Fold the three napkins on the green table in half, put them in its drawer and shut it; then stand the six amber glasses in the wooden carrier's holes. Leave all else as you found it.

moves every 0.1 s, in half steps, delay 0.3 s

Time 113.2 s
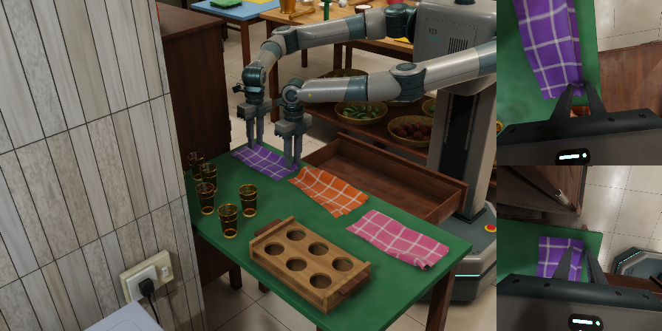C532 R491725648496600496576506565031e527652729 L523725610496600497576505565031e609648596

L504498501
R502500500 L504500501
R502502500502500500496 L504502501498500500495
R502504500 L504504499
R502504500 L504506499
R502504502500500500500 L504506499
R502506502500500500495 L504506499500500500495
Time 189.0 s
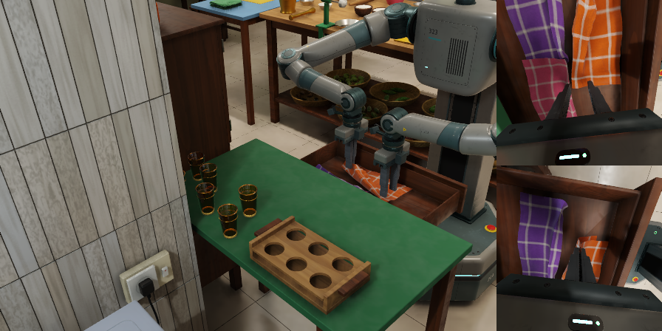C532 R577746637500600500576500565003e531668707 L601746595500600500576500565041e663668538

hold
L500502500
L500506500
L500514500
L500518500500500500497
L500522500
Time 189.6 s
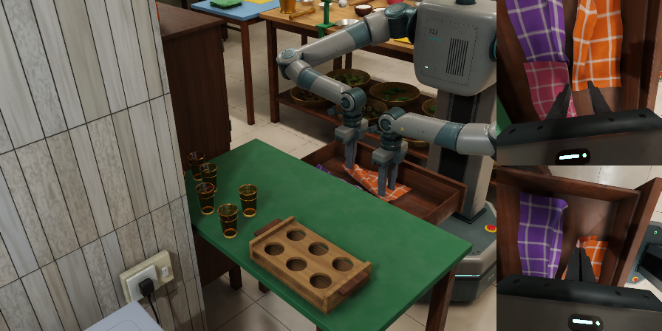C532 R577746637500600500576500565003e531668707 L600747595500600500576500565041e662669538

L500524498
L500524498500502502500
L500522500
L502516500
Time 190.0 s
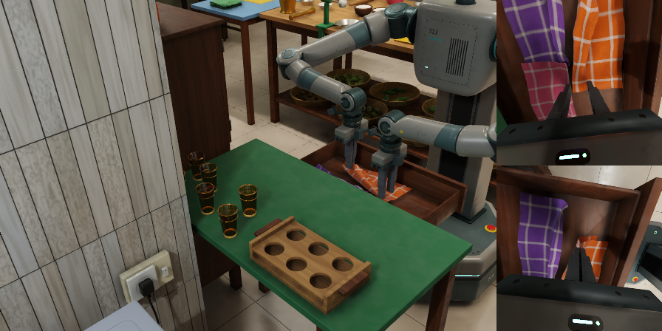C532 R577746637500600500576500565003e531668707 L600750595500600500576500565038e662671539

L502512500
hold
hold
hold
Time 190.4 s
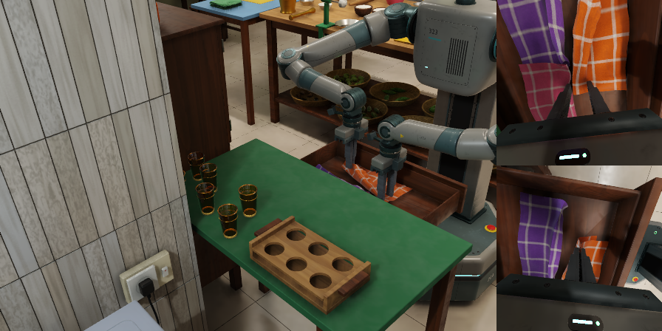C532 R577746637500600500576500565003e531668707 L600753595500600500576500565038e663673539

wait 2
L500500500
L500502500500500500495
L500504500
L498504498500500500494
